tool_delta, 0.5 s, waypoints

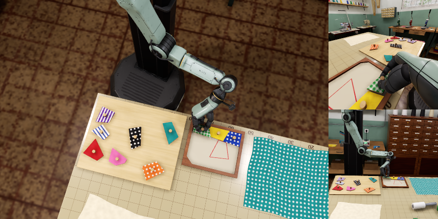R 194 1369 282, 9 81 -58, -99 0 -15, 0, tips 20 42 148, 22 70 150, 8 52 84, -13 49 74. Camera 1411, 1 96 27, 100 -1 0

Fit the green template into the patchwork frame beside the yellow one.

R488496503500500500501t501503499i500498499m500500500r500500501
